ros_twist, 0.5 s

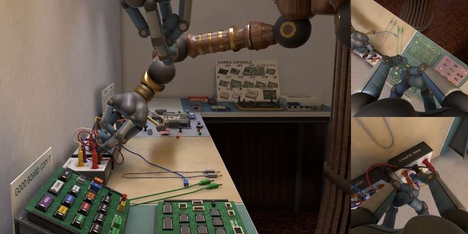R 722 34 93, 63 26 -73, 67 30 68, 0, tips 0 20 150, 20 1 179, 0 -25 105, -20 0 179. L 543 365 363, -23 -30 -93, -95 26 15, 0, tips 0 -20 150, 20 0 179, 0 24 107, -20 0 179. Base. Camera 581 1174 383, -6 -98 -18, -100 6 0

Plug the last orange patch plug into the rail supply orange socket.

right_twist: {linear: {x: 0.008, y: 0.002, z: 0.024}, angular: {x: -0.23, y: 0.46, z: 0.23}}
right_gripper: {position: 0.000}
right_thumb: {thumb_x: 0.000, thumb_y: 0.000, thumb_z: -0.005}
right_index: {index_x: 0.000, index_y: 0.000, index_z: 0.000}
right_middle: {middle_x: 0.000, middle_y: 0.000, middle_z: 0.002}
right_ring: {ring_x: 0.000, ring_y: 0.000, ring_z: 0.000}
left_twist: {linear: {x: 0.000, y: 0.000, z: 0.000}, angular: {x: 0.00, y: 0.00, z: 0.00}}
left_gripper: {position: 0.000}
left_thumb: {thumb_x: 0.000, thumb_y: -0.001, thumb_z: -0.006}
left_index: {index_x: 0.000, index_y: 0.000, index_z: 0.000}
left_middle: {middle_x: 0.000, middle_y: 0.000, middle_z: 0.000}
left_ring: {ring_x: 0.000, ring_y: 0.000, ring_z: 0.000}
cmd_vel: {linear: {x: 0.000, y: 0.000}, angular: {z: 0.000}}
